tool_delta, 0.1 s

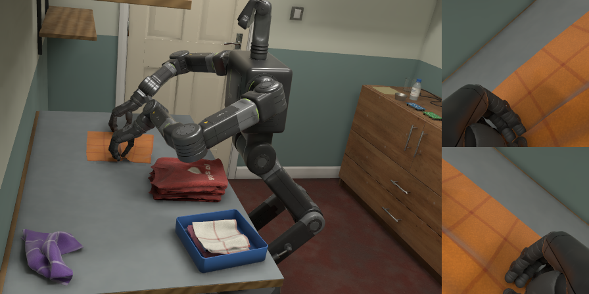R -317 769 1795, -2 100 -6, -95 -4 -32, 7, tips 15 38 123, 21 59 125, 4 61 125, -12 59 121, -28 61 109. L -271 769 1578, -4 100 4, 99 3 14, 0, tips 17 -43 122, 21 -58 125, 4 -59 125, -13 -55 122, -28 -58 109. Base. Camera 784, 5 40 92, 99 -13 0

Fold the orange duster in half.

R500500501500500500505t500495501i500502501m499499501r500502500l500503500 L500500503504500500501t499503501i500501500m500501500r500501500l500501500 B500500500
